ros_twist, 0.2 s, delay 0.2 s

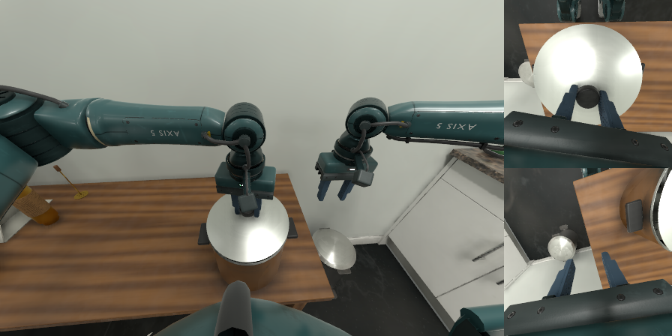R 402 -236 222, 1 1 -100, 4 100 1, 46. L 365 -14 231, 4 -1 -100, 24 97 0, 35. Base. Camera 115 -6 549, 79 -6 -62, -7 -100 0

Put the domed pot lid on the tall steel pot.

right_twist: {linear: {x: 0.000, y: 0.000, z: 0.000}, angular: {x: 0.00, y: 0.00, z: 0.00}}
right_gripper: {position: 0.046}
left_twist: {linear: {x: -0.013, y: 0.000, z: -0.015}, angular: {x: 0.00, y: 0.00, z: 0.00}}
left_gripper: {position: 0.001}
cmd_vel: {linear: {x: 0.000, y: 0.000}, angular: {z: 0.00}}
